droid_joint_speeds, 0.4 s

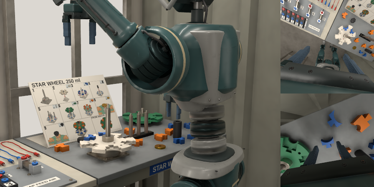R joints 73 73 -98 62 -82 66 95, 418 -598 66, 0 1 -100, -95 31 0, 59. L joints 142 27 -114 94 -45 92 -122, 402 109 464, 0 0 -100, 0 -100 0, 110. Torso joints 495. Base. Camera -471 1078 527, 54 -82 -18, -84 -55 1

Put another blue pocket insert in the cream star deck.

[-0.10, -0.06, -0.01, -0.07, 0.04, -0.10, -0.02, 0.46, 0.00, 0.00, 0.00, 0.00, 0.00, 0.00, 0.00, 0.00, 0.000, 0.000, 0.000, 0.000]
